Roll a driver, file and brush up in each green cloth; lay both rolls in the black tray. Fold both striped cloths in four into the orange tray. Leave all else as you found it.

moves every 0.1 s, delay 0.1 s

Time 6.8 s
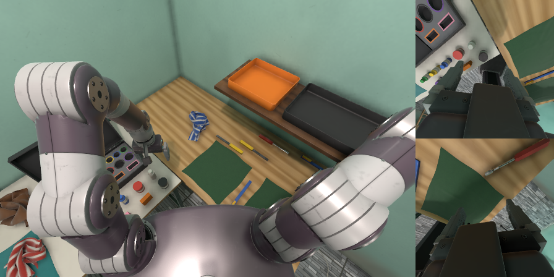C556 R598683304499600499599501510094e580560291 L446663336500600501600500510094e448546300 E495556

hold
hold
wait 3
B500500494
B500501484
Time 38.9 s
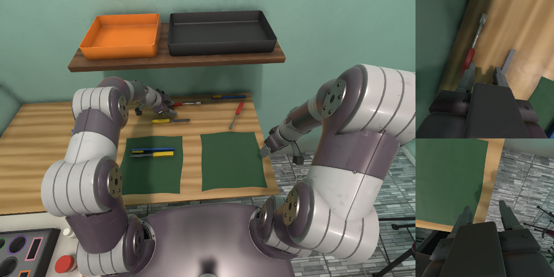C556 R558655341493598517591499542067e552542291 L460659398537583542530532410043e444572317 E494556

R465501536512508505500e490505512
R463502539513509504500
R464501539514509504500
R464500539514509504500
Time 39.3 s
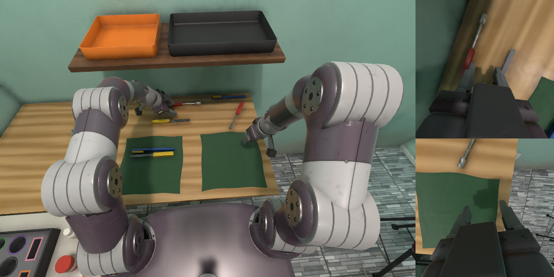C556 R543656358492593536596497529067e546546297 L460659398537583542530532410043e445572316 E494556

R464499539514509504503 L500499499
R464500539513509504500
R464500539513508504500
R464499539514508504500
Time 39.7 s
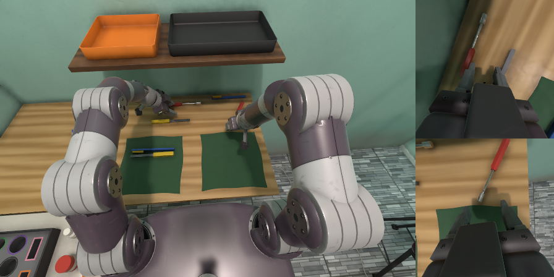C556 R528658375494584554599498515070e539554301 L460659398537583542530532410043e445572317 E494556

R466499535513508504500
R478499521508505502500
R492498507
R499497501502500501500
